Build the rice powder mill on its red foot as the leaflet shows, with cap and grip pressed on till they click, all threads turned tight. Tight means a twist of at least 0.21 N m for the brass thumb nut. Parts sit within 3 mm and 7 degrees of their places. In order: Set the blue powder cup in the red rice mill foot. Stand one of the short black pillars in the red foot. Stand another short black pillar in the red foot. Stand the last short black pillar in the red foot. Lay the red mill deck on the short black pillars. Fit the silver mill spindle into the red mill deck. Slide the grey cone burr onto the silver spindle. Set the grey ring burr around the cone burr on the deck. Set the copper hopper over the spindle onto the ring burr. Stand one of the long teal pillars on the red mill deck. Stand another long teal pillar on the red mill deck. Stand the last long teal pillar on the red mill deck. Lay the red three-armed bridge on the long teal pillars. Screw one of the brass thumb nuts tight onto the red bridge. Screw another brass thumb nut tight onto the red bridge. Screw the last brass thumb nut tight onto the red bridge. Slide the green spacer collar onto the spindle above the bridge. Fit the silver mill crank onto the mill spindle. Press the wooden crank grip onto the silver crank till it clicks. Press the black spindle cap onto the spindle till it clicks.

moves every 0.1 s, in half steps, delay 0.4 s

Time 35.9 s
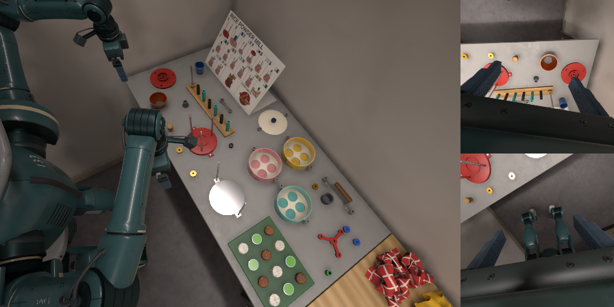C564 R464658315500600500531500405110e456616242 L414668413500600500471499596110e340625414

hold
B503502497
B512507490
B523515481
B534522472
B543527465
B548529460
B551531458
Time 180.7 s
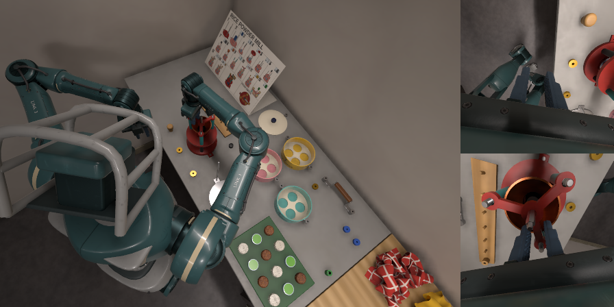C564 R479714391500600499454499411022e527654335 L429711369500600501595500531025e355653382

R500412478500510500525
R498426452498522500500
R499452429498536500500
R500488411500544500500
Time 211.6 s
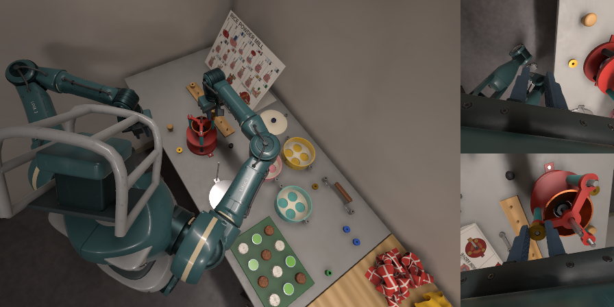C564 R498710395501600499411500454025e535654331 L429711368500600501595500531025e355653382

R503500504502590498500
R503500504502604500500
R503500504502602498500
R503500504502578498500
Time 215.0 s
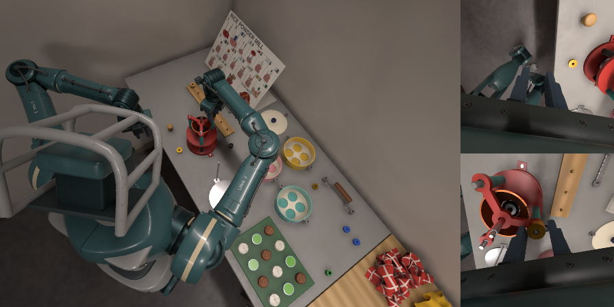C564 R498710395501600499541500591034e534650330 L429711369500600501595500531025e355653382

R500500500498392498500
R500500500498394498500
R500500500500394500500
R500500500500392500500
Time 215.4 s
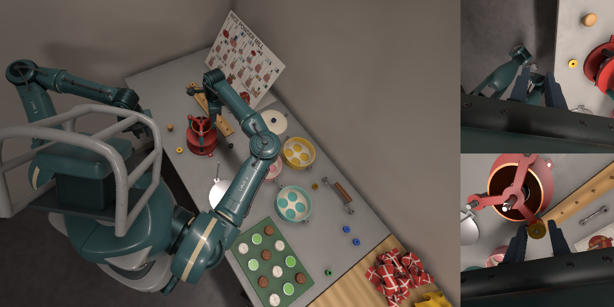C564 R498710395501600500465500594034e535652330 L429711369500600501595500531025e355653382

R500500500500392500500
R498500500498392500500
R500500500498392500500
R500500500500394500500
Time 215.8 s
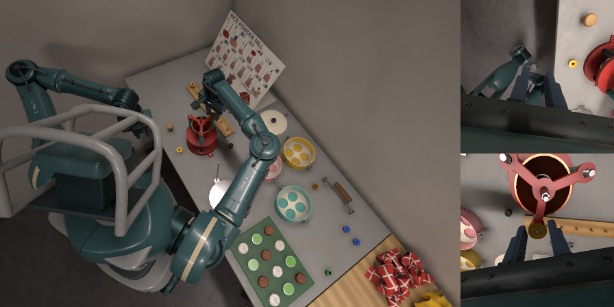C564 R498710395501600500409501541034e535653331 L429711369500600501595500531025e355653382

R500500500500394500500
R500500500498392500500
R500500500498392500500
R500500500500392500500e500496500
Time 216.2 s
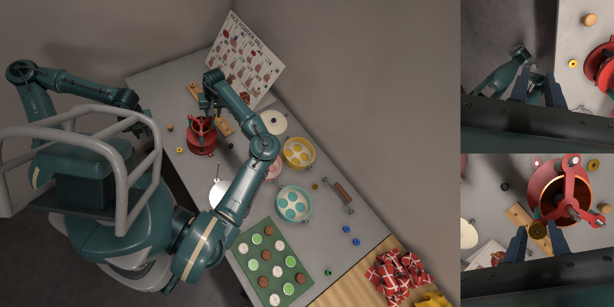C564 R498710395501600500407501464034e535655331 L429711369500600501595500531025e355653382

R500500500500392500500
R500500500500394500500
R500500500500394500500
R500500500500392500500
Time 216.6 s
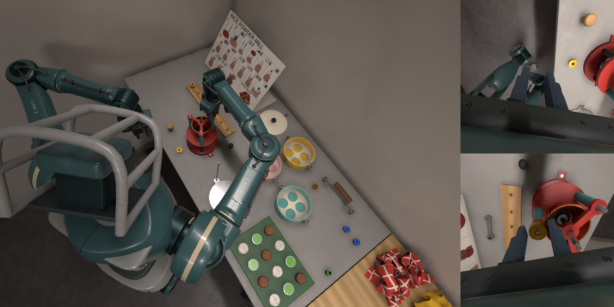C564 R498710395501600499460500408034e535655331 L429711369500600501595500531025e355653382

R500500500498392498500
R500500500498392498500
R498500500498394500500
R500500500500394500500
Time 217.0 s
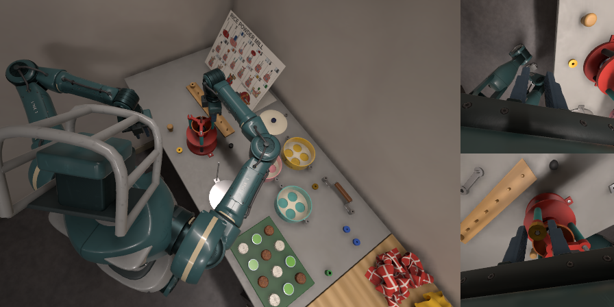C564 R498710395501600500537500407034e535656331 L429711369500600501595500531025e355653382

R500500500500398500500
R500500500500420500500
R500500500500452500483
R500500500500490500500
